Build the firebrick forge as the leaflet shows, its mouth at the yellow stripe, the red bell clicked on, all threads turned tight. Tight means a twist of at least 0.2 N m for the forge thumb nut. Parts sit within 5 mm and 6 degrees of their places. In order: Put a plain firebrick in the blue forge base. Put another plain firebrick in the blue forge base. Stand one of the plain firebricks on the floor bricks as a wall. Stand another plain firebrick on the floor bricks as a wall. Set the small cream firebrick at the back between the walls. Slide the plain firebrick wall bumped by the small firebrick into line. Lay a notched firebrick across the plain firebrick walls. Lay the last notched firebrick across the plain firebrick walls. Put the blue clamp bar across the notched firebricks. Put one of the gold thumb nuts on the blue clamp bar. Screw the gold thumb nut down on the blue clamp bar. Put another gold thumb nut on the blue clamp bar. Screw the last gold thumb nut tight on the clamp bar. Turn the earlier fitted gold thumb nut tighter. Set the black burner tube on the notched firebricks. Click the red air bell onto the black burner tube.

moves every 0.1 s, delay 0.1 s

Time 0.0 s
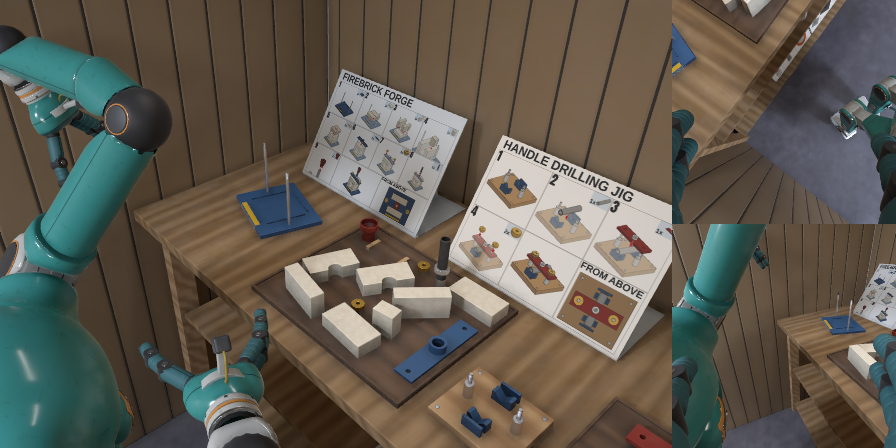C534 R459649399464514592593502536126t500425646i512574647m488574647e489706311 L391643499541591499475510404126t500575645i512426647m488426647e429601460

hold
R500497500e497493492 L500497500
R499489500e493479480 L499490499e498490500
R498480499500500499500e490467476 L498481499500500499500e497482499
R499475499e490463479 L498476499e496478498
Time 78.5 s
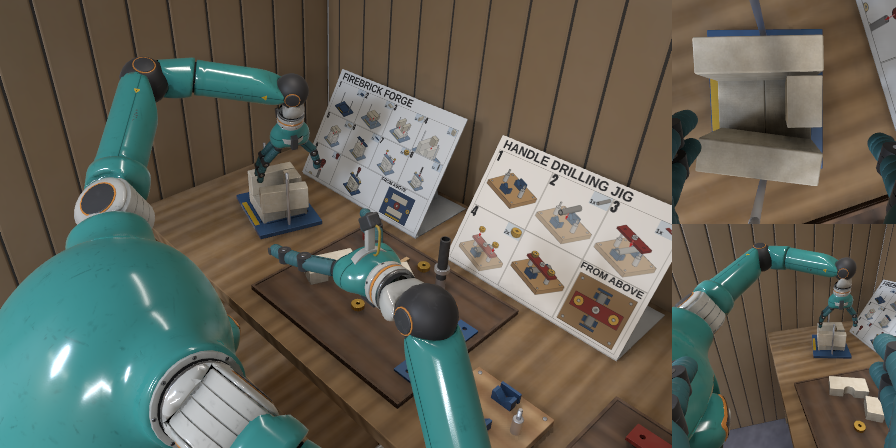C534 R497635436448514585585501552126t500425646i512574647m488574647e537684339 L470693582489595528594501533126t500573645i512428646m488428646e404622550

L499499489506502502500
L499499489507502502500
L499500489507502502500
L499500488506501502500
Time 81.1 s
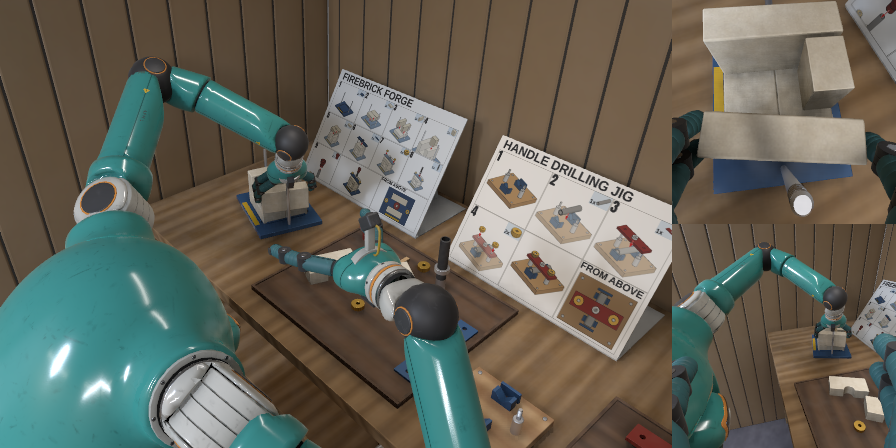C534 R497635436448514585585501552126t500425646i512574647m488574647e536683339 L467702574486583554597500525113t500565647i512435647m488435647e409623550

Lt500483502i500517502m500517502
Lt500469502i500526502m500526502
Lt500466502i500527502m500528502
Lt500465500i500529501m500529501
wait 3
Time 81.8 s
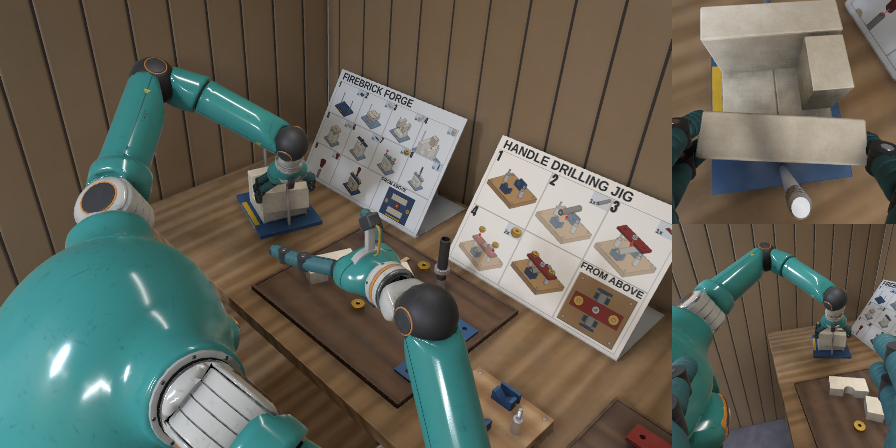C534 R497635436448514585585501552126t500425646i512574647m488574647e536683339 L468703574486583554597500525108t500563646i512438647m488438647e409623550

hold
L499498501500499500500
L499496502500498499500
L499496503499496499500t500468501i500528501m500528501
L499498504498494500500
L499500504499493500500
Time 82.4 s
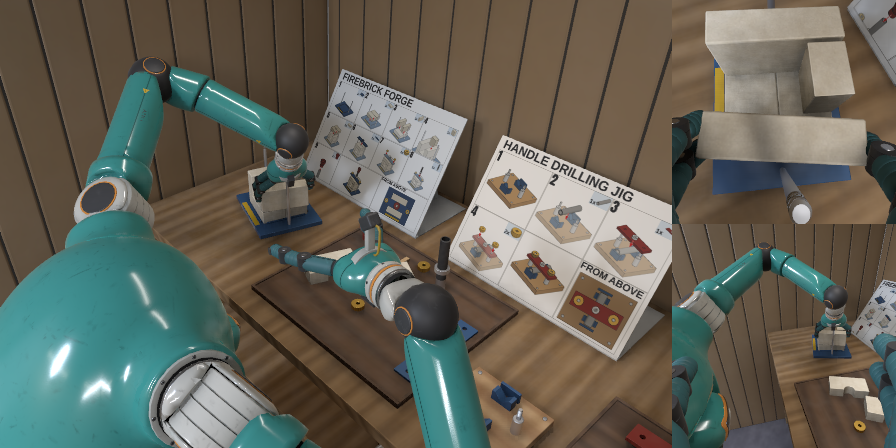C534 R497635436448514585585501552126t500425646i512574647m488574647e536683339 L467701575484583553595500530108t500563646i512438647m488438647e409623550

L499500504499493499500
L499500503499494499500t500469501i500527501m500527501
L499500503499496500500
L500502502
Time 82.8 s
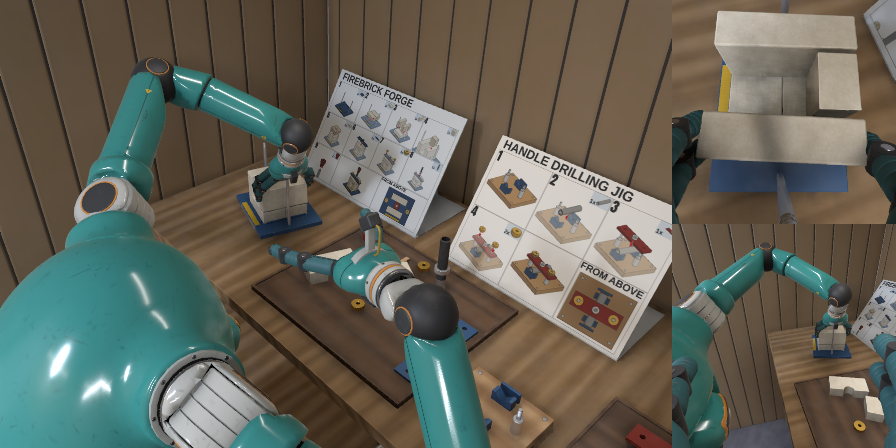C534 R497635436448514585585501552126t500425646i512574647m488574647e536683339 L466702577479584550592500539108t500563646i512438647m488438647e410623550

L500503501500499500500t500477502i500520502m500520502
L500502500t500492501i500507501m500507501
Lt500501500i500499500m500499500
Lt500502500i500498500m500498500
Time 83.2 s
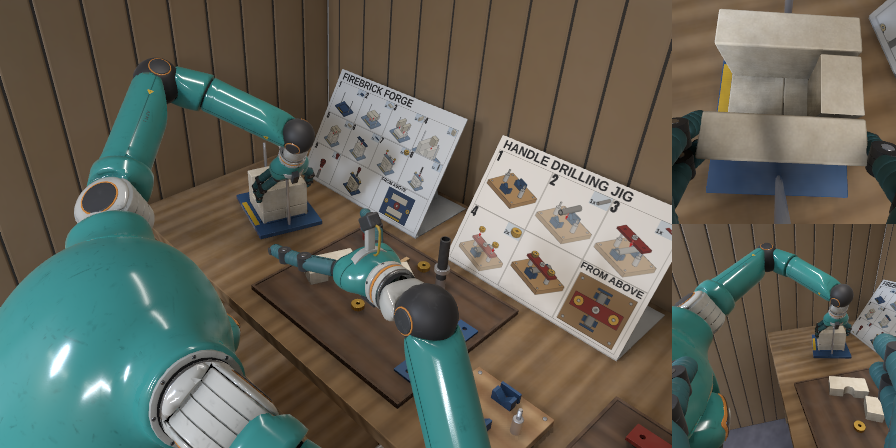C534 R497635436448514585585501552126t500425646i512574647m488574647e536683339 L466703577478584549592500540109t500564646i512437647m488437647e411623550

Lt500503500i500497500m500497500
Lt500503500i500496500m500496500
Lt500506500i500495500m500495500
hold
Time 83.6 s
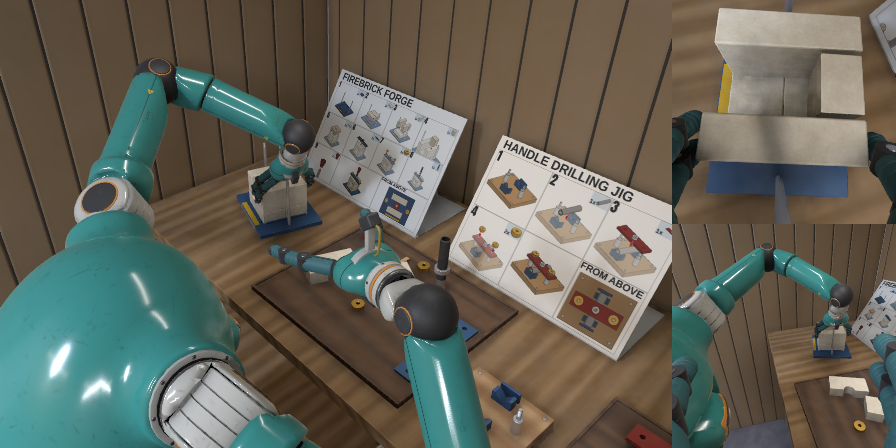C534 R497635436448514585585501552126t500425646i512574647m488574647e536683339 L466703577479584549592500540118t500568646i512433647m488433647e410623550

Lt500503500
Li500499500
hold
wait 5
L501493497
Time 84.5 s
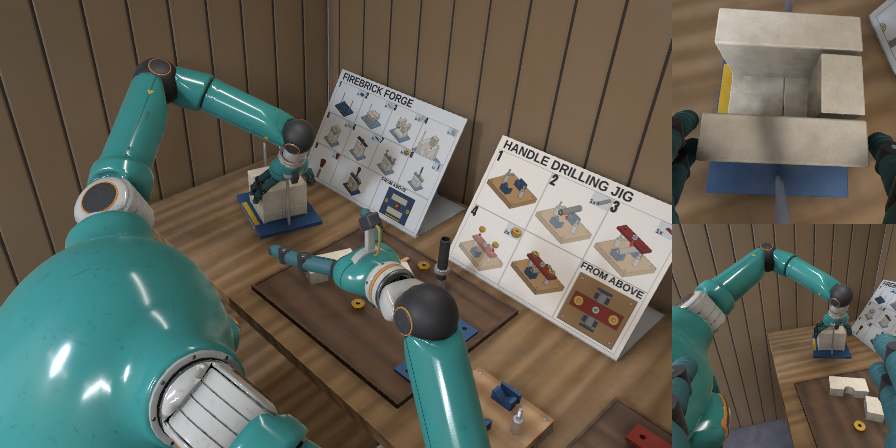C534 R497635436448514585585501552126t500425646i512574647m488574647e536683339 L466703577479584549592500540125t500572646i512429647m488430647e410623550

L503485492
L508481485
L514483479500501500500t500501500i500499500m500498500
L523491471500502500500
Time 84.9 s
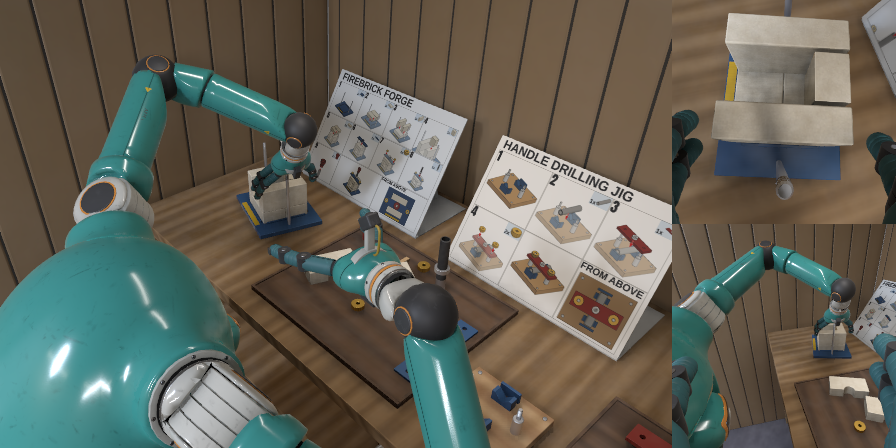C534 R497635436448514585585501552126t500425646i512574647m488574647e536683339 L470696571479585549592499539125t500572646i512429647m488429647e412621549

L530500464500503501500i500499500
L534505460500503501500
L535506459500503500500e544496486
L535506460501503500500e543495483
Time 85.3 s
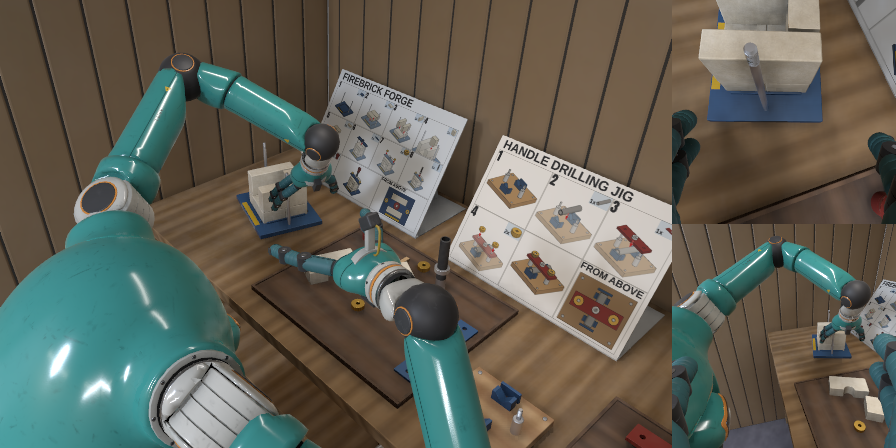C534 R497635436448514585585501552126t500425646i512574647m488574647e536683339 L484697555481584551593500535126t500573646i512428646m488428646e429619545

L534505459501503500500e543498481
L534505459500503500500e541500479
L534506459500504500500
L534506459500504500500
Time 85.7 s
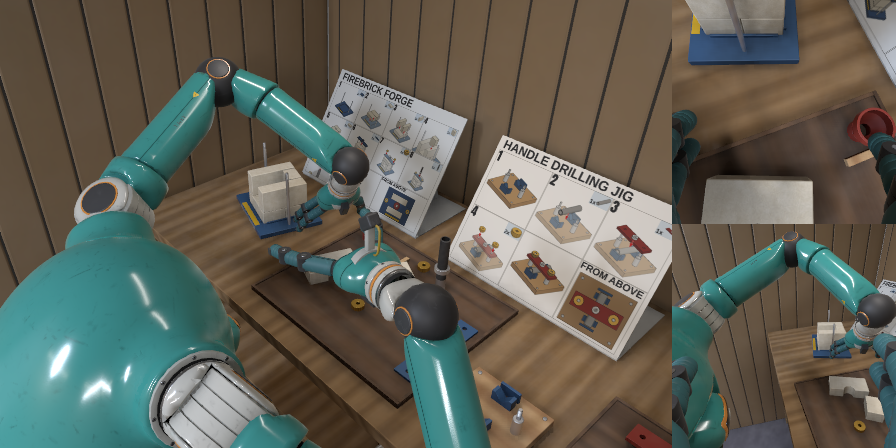C534 R497635436448514584585502552126t500425646i512574647m488574647e537684340 L499699538483583553595500531126t500573646i512428646m488428646e448619536

L535505459500503500500
L534506460500503500500
L534506460500504500500
L533506461500504500500e531508467
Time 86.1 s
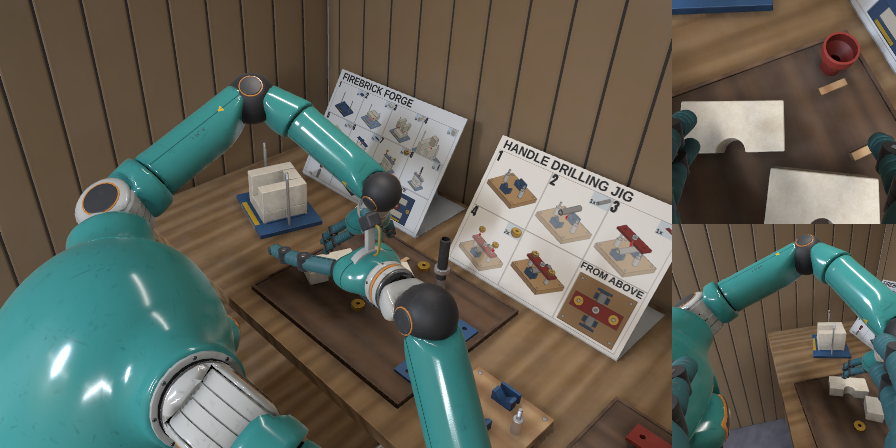C534 R497635436448514585585501552126t500425646i512574647m488574647e537683339 L514701520485583554597500526126t500573646i512428646m488428646e464623523

L531507463500503500500
L526510471500502499500
L519514481500502499500
L511514492
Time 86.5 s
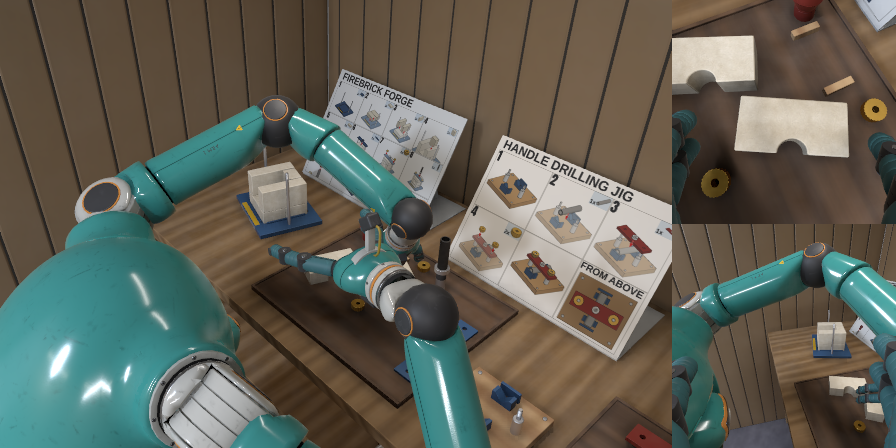C534 R497635436448514585585502552126t500425646i512574647m488574647e536684339 L526706508487583555597500523126t500573646i512428646m488428646e475628511

L504513500
hold
L499502501
hold
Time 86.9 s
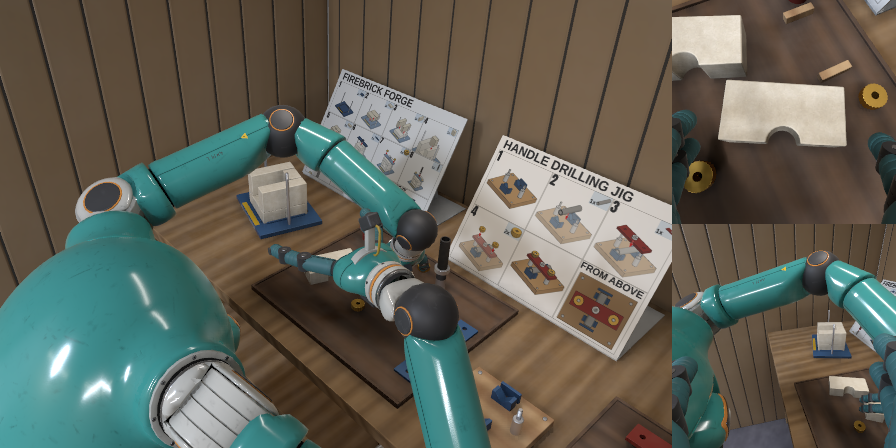C534 R497635436448514585585501552126t500425646i512574647m488574647e537683339 L527709508488583555597500522126t500573646i512428646m488428646e476630511

hold
L500506504
L500512507
L500516509
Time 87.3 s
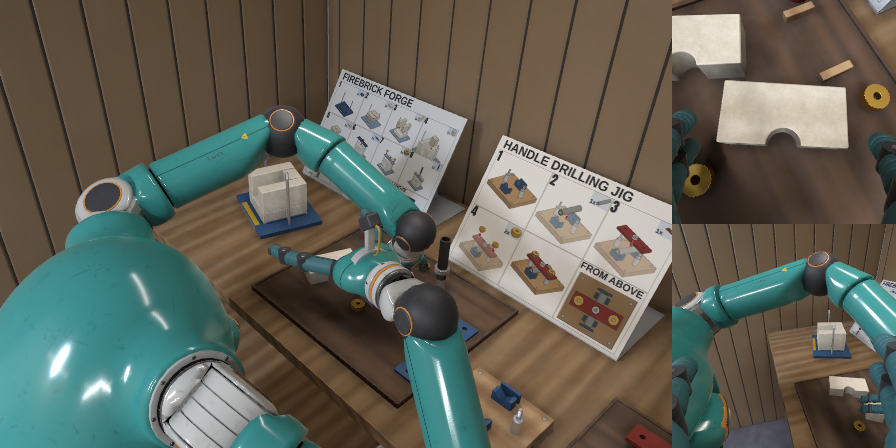C534 R497635436448514585585501552126t500425646i512574647m488574647e536683339 L527712509488583555597500522126t500573646i512428646m488428646e476632512

L500517509t500495500i500504500m500504500
L499515507t500488500i500512500m500512500
L499511505m500512500
L499506502t500493502i500505502m500505502
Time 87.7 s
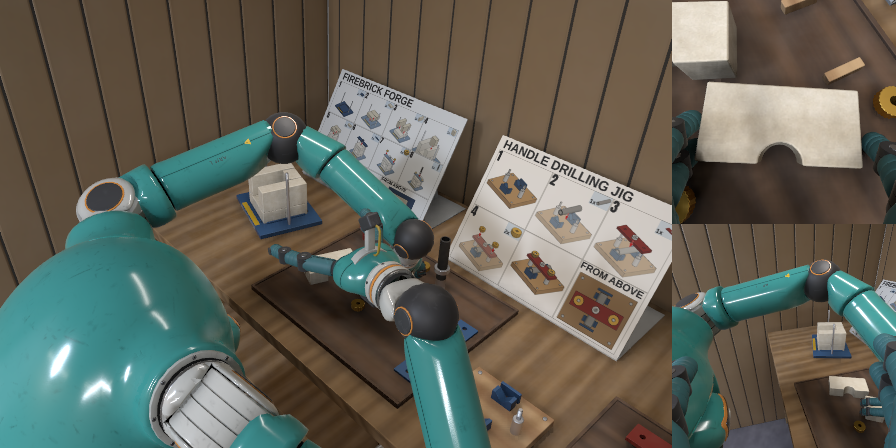C534 R497635436448514585585501552126t500425646i512574647m488574647e537683339 L526718512488583555598500522111t500564646i512436646m488436646e476635513

Lt500484504i500511504m500511504
Lt500470503i500522504m500522504
Lt500468502i500525503m500525503
Lt500467500i500527502m500527502
Lt500467500
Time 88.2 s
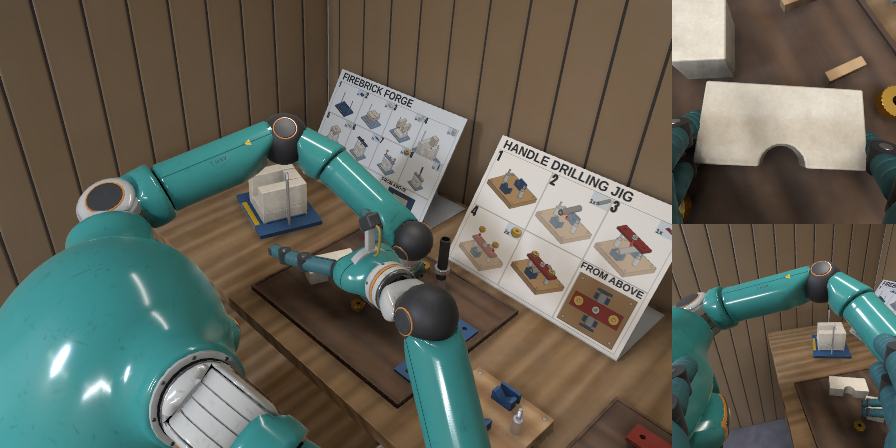C534 R497635436448514585585501552126t500425646i512574647m488574647e536684339 L527718512488583555597500522108t500562647i512437648m488437648e476635513

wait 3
L499493501
L498483502500501500500
L494471505500504500500
L488465510500508500500
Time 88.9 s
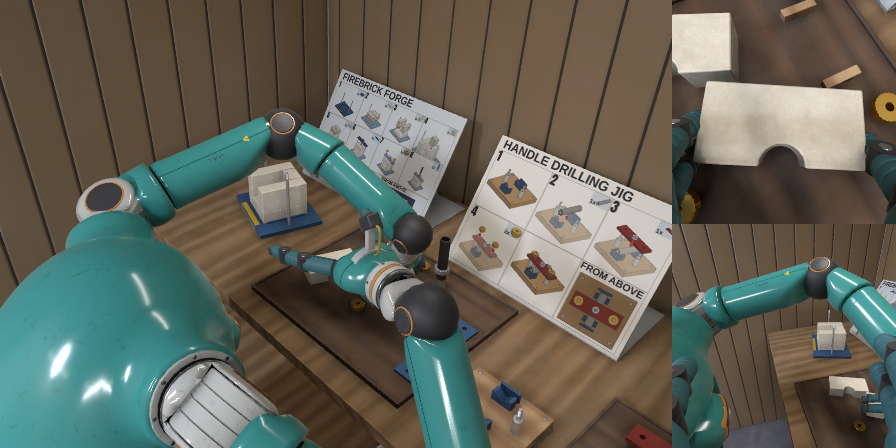C534 R497635436448514585585501552126t500425646i512574647m488574647e537684339 L525711513489583555598500520108t500562647i512437648m488437648e473631515

L482461516501512500500
L476458521501514500500e463463525
L473457524500516500500
L472459525500516501500
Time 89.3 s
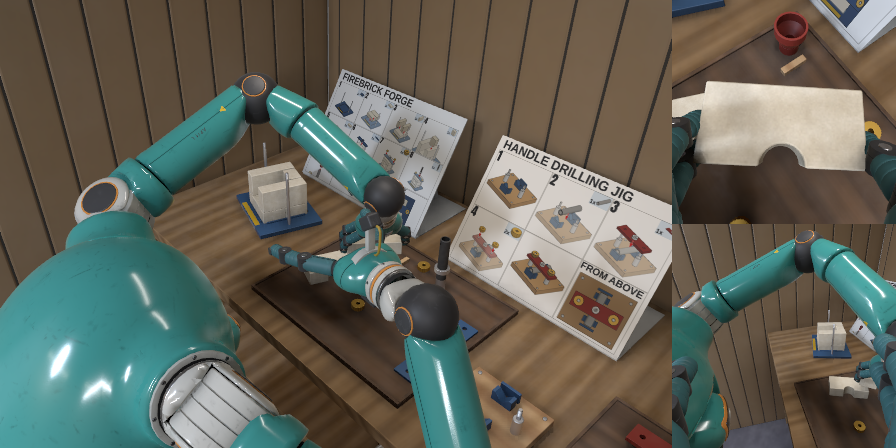C534 R497635436448514585585501552126t500425646i512574647m488574647e537684339 L516694522501583556600499499108t500562647i512437648m488437648e458616526

L471462527500516501500
L469465529501517500500
L466470531501517500500
L464476534500517501500e432499526
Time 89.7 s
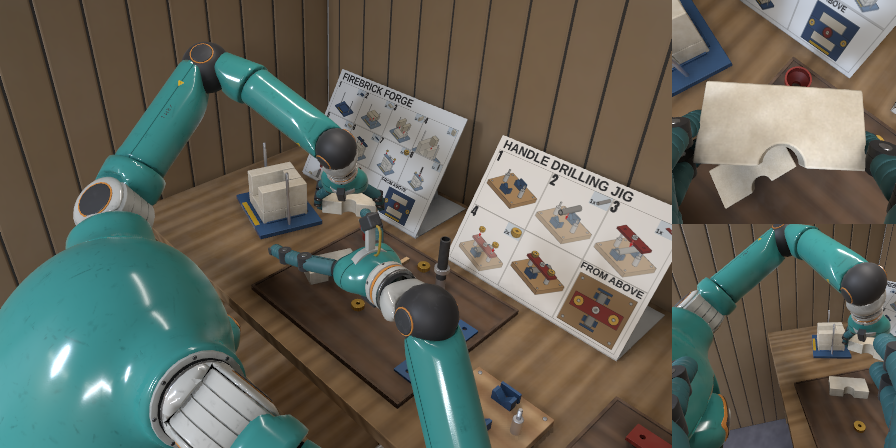C534 R497635436448514585585501552126t500425646i512574647m488574647e537684339 L503679534516583554596499473108t500562647i512437648m488437648e432610539

L462483536500517501500e429508523
L460489537501517500500e427519520
L459494538501517501500e426526515
L459497538500516501500e427533509
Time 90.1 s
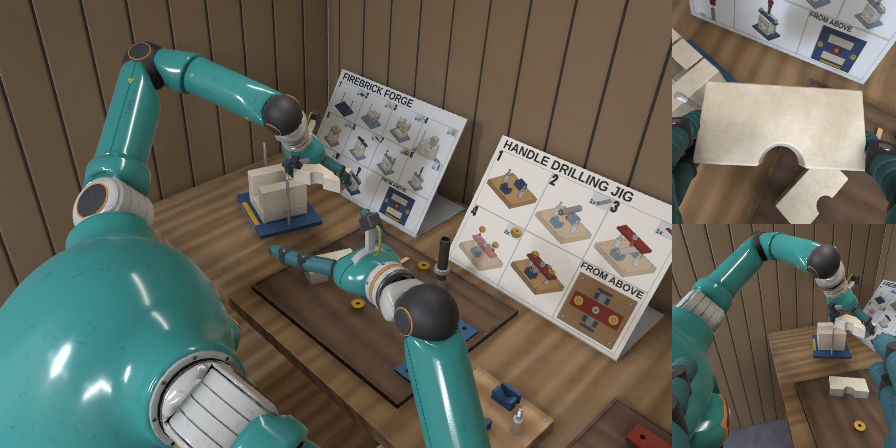C534 R497635436448514585585501552126t500425646i512574647m488574647e536684339 L486674549529583548586500449108t500562647i512437648m488437648e400617547

L459500539500516501500e430539502
L458500539501516500500e434538494
L458500539501516500500
L458500538501516501500
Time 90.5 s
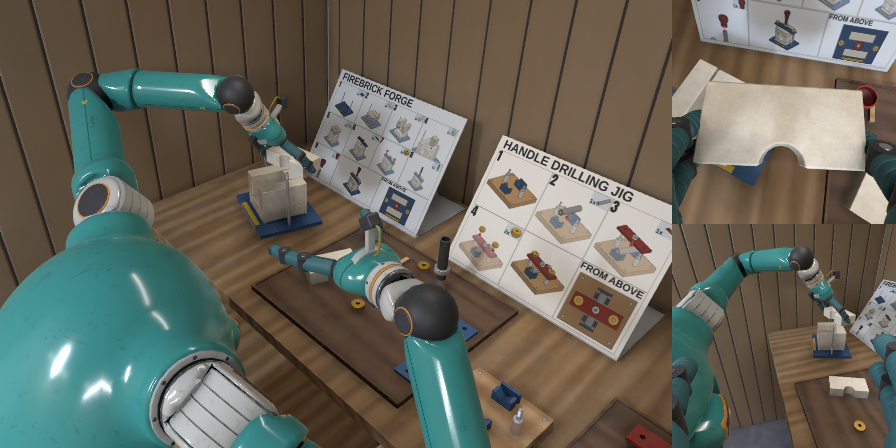C534 R497635436448514585585501552126t500425646i512574647m488574647e537683339 L468673565540583540571500430108t500562647i512437648m488437648e371633545

L460503538500517501500
L462506536500518500500e465528482
L469516529501517500500e477522486
L479525521501516501500e485514490
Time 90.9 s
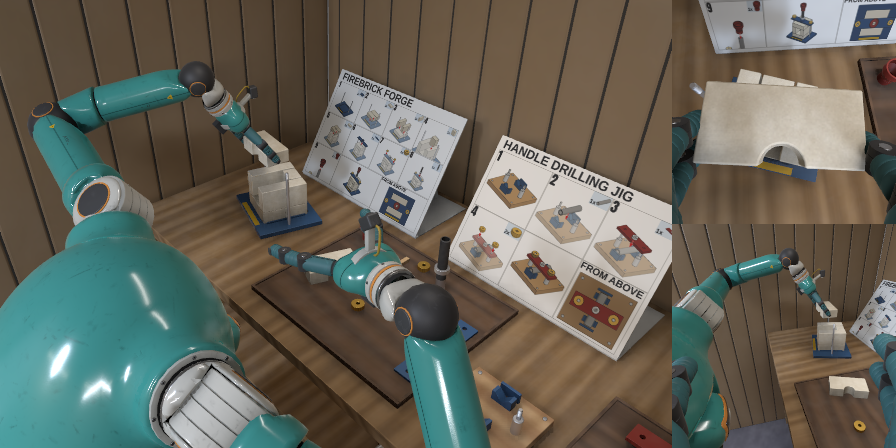C534 R497635436448514585585501552126t500425646i512574647m488574647e537684339 L453677580549583528551500414108t500562647i512437648m488437648e356644538

L493529513501512501500e494506496
L505528507501508500500e504501503
L510521504
L509512504500501500500
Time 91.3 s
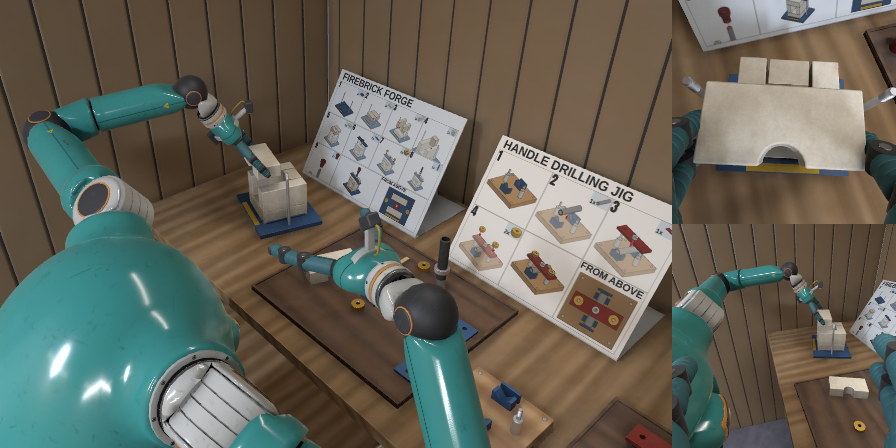C534 R497635436449514585586501552126t500425646i512574647m488574647e536683339 L453689584552583522539500408108t500562647i512437648m488437648e356645538

L505505502
hold
hold
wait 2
L509500501500500498500
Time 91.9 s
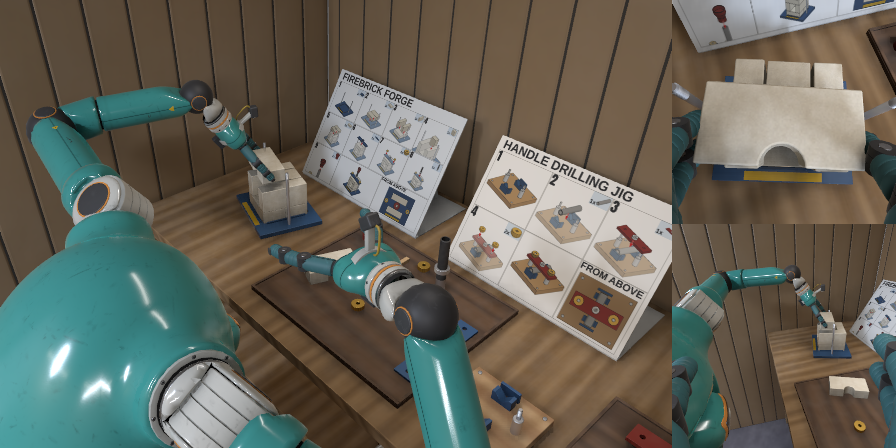C534 R497635436448514585585501552126t500425646i512574647m488574647e536684339 L454690584551583522539500408108t500562647i512437648m488437648e357645538

L517500503499500497500
L523501506499500498500
L525501508
L520503508
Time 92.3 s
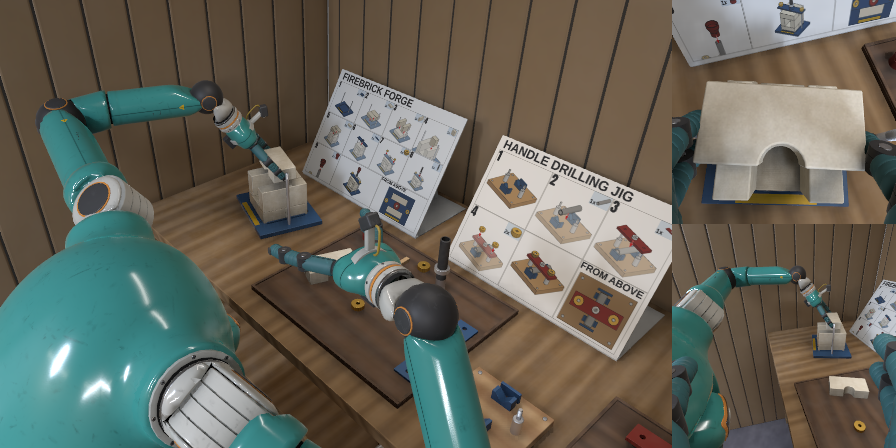C534 R497635436449514585585501552126t500425646i512574647m488574647e536683339 L463691587554582521539498408108t500562647i512437648m488437648e364639543

L512506505
L505508502
L501510501t500475501i500520502m500520502
L500507500t500492501i500507501m500507501
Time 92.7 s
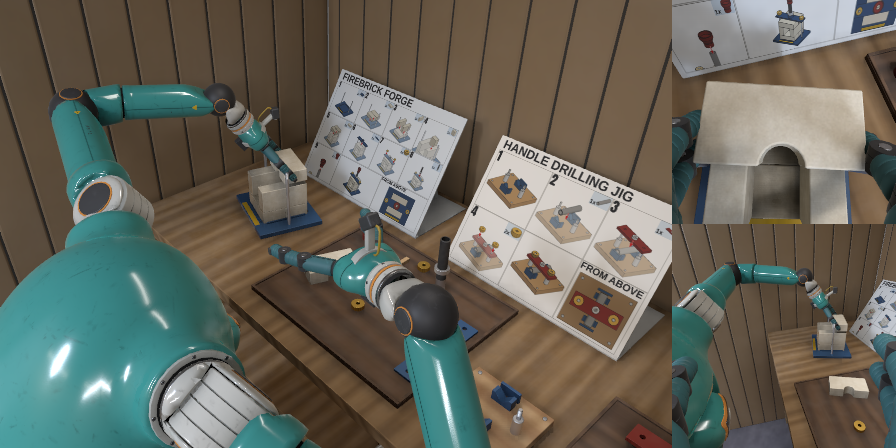C534 R497635436448514585585501552126t500425646i512574647m488574647e536683339 L466694588554582521539498408108t500562647i512437648m488436648e368637544

Lt500501500i500499500m500499500
Lt500502500i500498500m500498500
Lt500502501m500498501
hold
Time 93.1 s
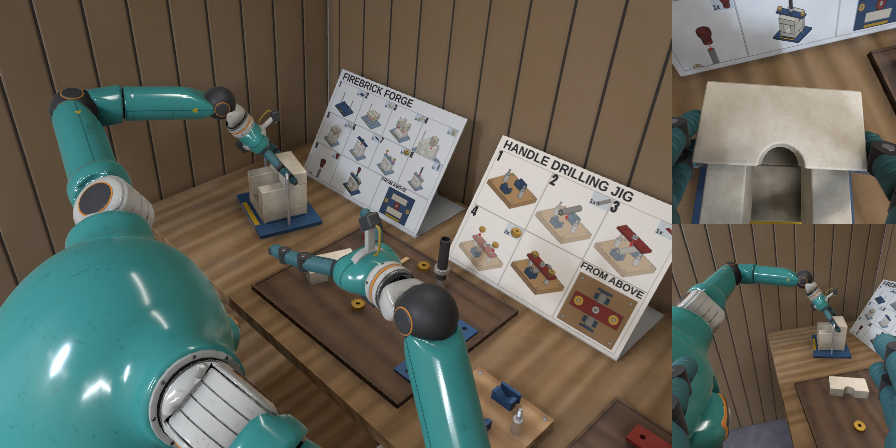C534 R497635436448514585585501552126t500425646i512574647m488574647e536683339 L466695588554582521539498408114t500565647i512434648m488433648e368637544

hold
Lm500502500
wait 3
Lm500501500
hold
hold
L493496497m500502501
L485492494
L477488492
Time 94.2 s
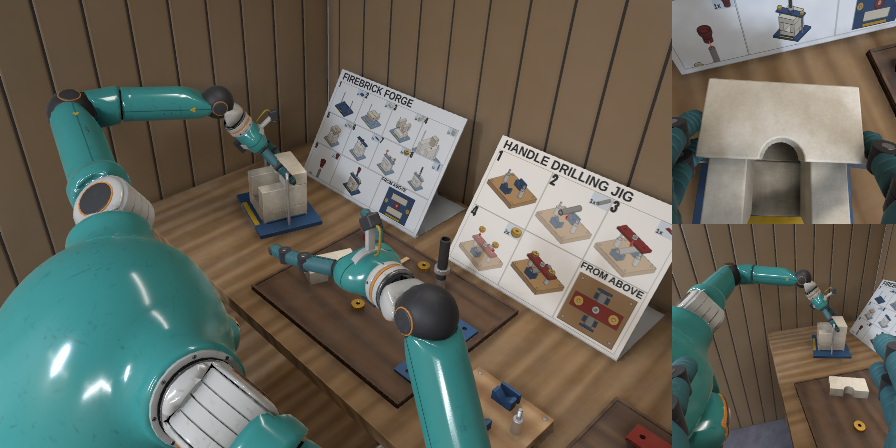C534 R497635436448514585585501552126t500425646i512574647m488574647e536684339 L463693587554582521539498408113t500565647i512434648m488435648e365639543

L474485489t500499499i500502500m500501500
L476484486499501501500t500500499
L483485482498503502500t500507499i500496500m500494499
L501489475498508505500t500508499i500494499m500493499
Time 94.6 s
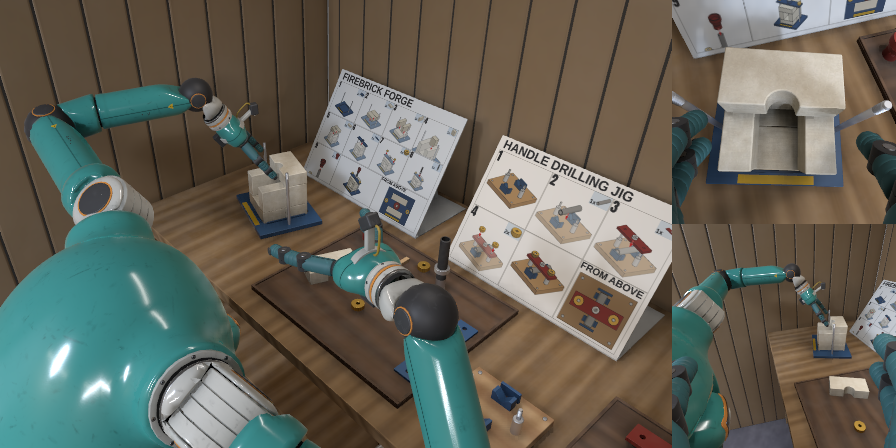C534 R497635436448514585585501552126t500425646i512574647m488574647e536684339 L454686581553582520537498407114t500566647i512435648m488435648e356644537

L520493470498513508500t500507499i500494499
L532495466498515510500i500497499m500497499
L535495464498515510500
L535495463498516510500
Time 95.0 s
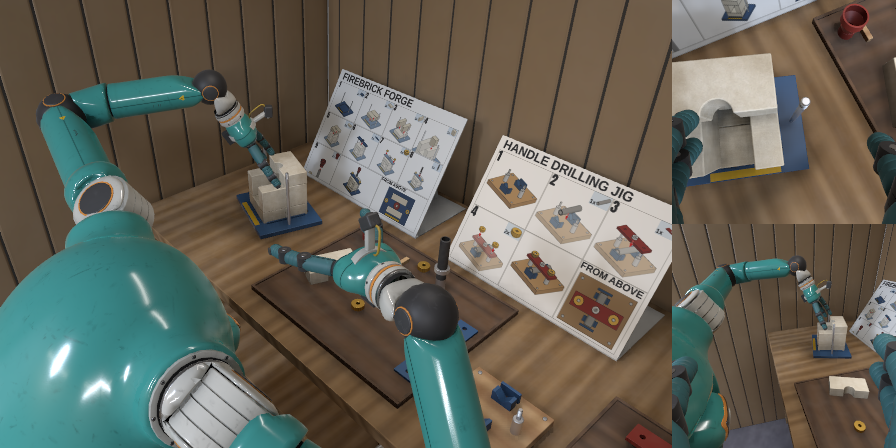C534 R497635436448514585585501552126t500425646i512574647m488574647e536683339 L465684566545589507518499402126t500573646i512429647m488429647e367636543

L534494464499516510500i500499500
L535495463500516510500
L535495462500516510500
L536497461501516510500e554473503
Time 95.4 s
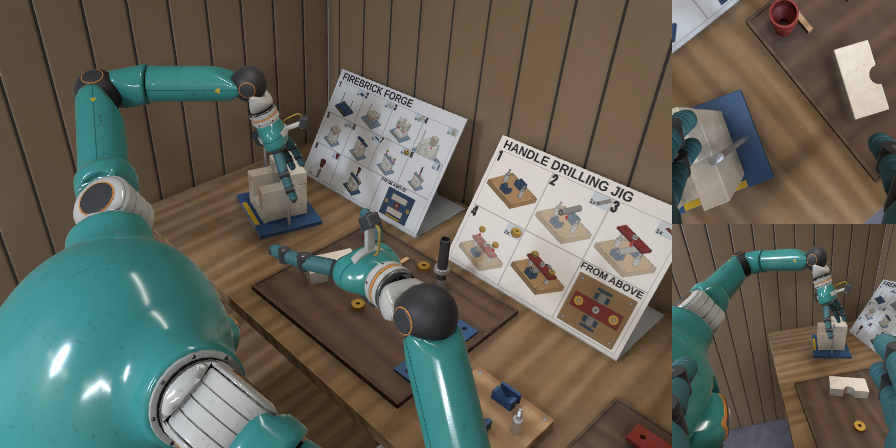C534 R497635436448514585585501552126t500425646i512574647m488574647e536683339 L479682550531595497494499400126t500573646i512428647m488429647e387626549

L537498460502516509500
L536501460502515506500
L532508462501514504500
L523512473500516500500
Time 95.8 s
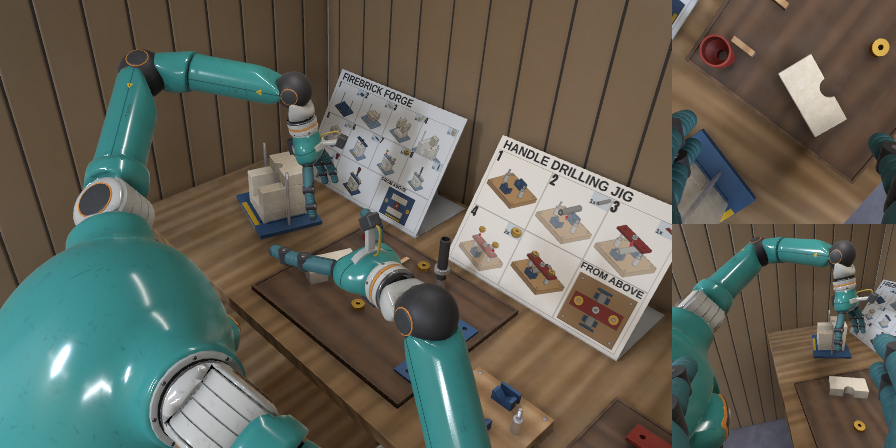C534 R497635436448514585585501552126t500425646i512574647m488574647e537683339 L494683533519598494472500404126t500573646i512428647m488429647e410617548

L513514485499518498500
L505515493498518497500
L501515497498518496500
L499514500498518496500e496508504
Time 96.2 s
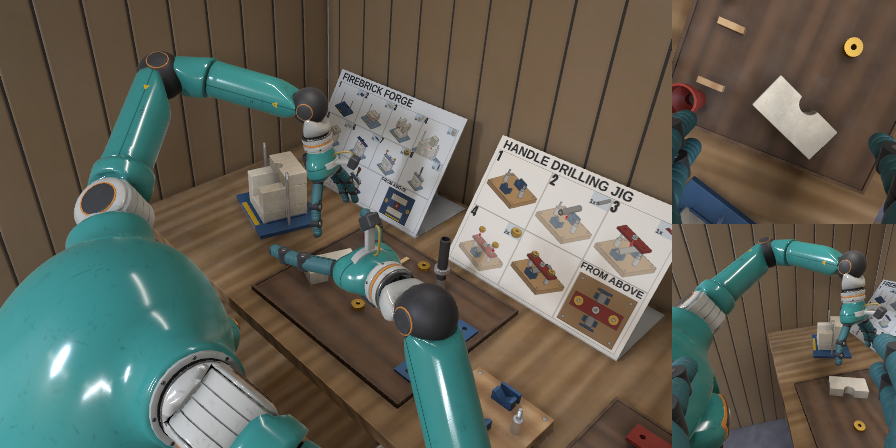C534 R497635436448514585585501552126t500425646i512574647m488574647e537683339 L498689529520597487447500415126t500573646i512428647m488429647e413621549

L498514501498519497500e497506503
L497514502498518497500
L497514503498518497500
L497514503497518497500
